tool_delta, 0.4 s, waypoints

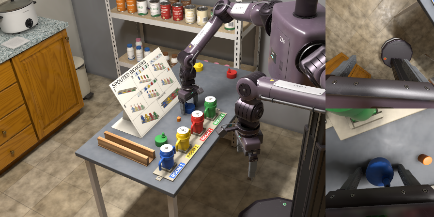R 46 1167 1636, 0 100 0, -72 0 -70, 84. L 202 884 924, 0 100 0, -12 0 99, 110. Base. Camera 1183, -5 58 82, 100 8 0

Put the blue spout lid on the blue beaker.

R500500500500500500470 L500500500 B500500500
